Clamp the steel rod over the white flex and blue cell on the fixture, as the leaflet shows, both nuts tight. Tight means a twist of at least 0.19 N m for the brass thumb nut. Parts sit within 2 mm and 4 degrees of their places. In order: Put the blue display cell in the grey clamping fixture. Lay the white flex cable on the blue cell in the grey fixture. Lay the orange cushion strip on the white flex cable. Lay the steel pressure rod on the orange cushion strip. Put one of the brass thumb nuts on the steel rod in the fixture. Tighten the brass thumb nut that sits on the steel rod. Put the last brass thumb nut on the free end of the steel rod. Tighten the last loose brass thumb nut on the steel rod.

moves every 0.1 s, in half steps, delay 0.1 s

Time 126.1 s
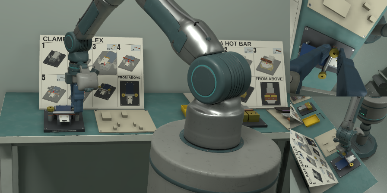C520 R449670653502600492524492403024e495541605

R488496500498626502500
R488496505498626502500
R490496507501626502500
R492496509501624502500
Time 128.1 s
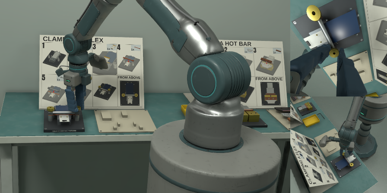C520 R449670659504600507548492588024e494539603

R504496500502500499515
R504496500502500499507
hold
hold
hold
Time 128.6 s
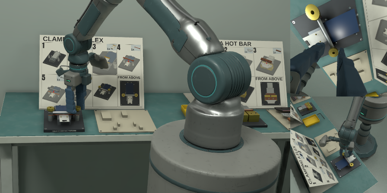C520 R450670660504600508548491587039e494539603

hold
R498498501500472500500
R493498504500426500500
R489498505500390500500
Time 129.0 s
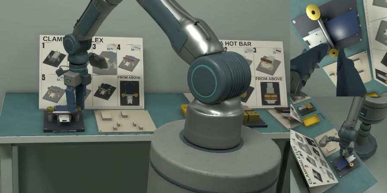C520 R449670660504600508542491590031e494539603

R486496502501376502500
R486496495500374502500
R487496492500374502500
R490498487500374500500
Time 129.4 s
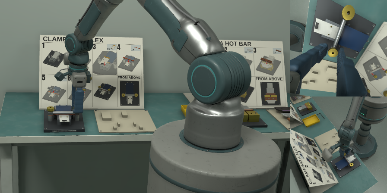C520 R446670660497600508463491592031e495539604

R490498486499374502500
R494498481499374501500
R499496482498374501500
R503496482501374502500
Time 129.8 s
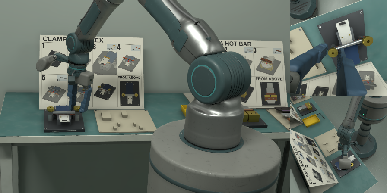C520 R444670658492600503405492530031e495539604

R505496482500376502500
R509496481498376500500
R513496483498374499500
R515498488500374500500
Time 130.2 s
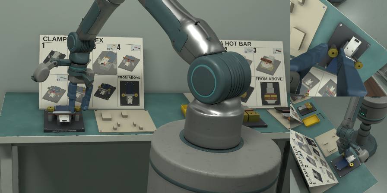C520 R444670655492600497411491455031e496539605

R519498491500374500500
R519498493500374500500
R520496498499374498500
R520496502500376498500
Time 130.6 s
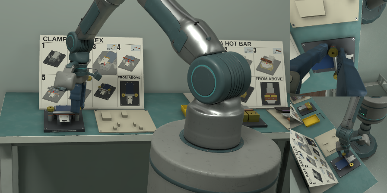C520 R447670653498600492479492403031e495540605

R519498507500376498500
R516498508500374500500
R514498511500374500500
R510496513501376499500
